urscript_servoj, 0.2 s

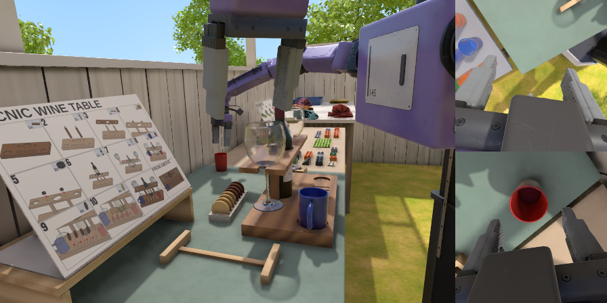R joints 106 63 39 51 -33 -77 -38, 519 -622 887, 7 6 -100, 60 -80 0, 75. L joints 112 78 91 117 -32 -118 22, 431 296 1125, 11 -19 -98, -87 -50 0, 84. Torso joints 771. Base. Camera 449 654 1153, 3 -97 -24, -100 -2 -5
servoj([1.8577, 1.0991, 0.6848, 0.8961, -0.5815, -1.3471, -0.6577]) # right
rq_move(52) # right
servoj([1.9579, 1.3615, 1.5800, 2.0439, -0.5505, -2.0574, 0.3832]) # left
rq_move(27) # left
set_torso([0.771])
set_base([0.000, 0.000, 0.0000])

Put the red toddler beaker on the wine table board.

servoj([1.7710, 1.0579, 0.6990, 0.8472, -0.5459, -1.2972, -0.6963]) # right
servoj([1.9571, 1.3589, 1.5793, 2.0424, -0.5522, -2.0570, 0.3838]) # left
set_base([0.000, 0.000, 0.0003])
